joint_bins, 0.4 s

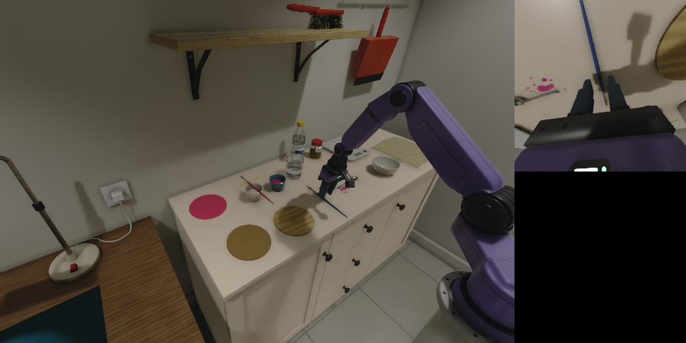R joints 49 -41 53 97 2 20 -7, 528 -160 42, 18 -1 -98, 5 100 0, 28. Camera 54 490 646, 69 -47 -55, -56 -83 0

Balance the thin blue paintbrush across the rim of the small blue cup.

128 128 138 125 131 121 122 77
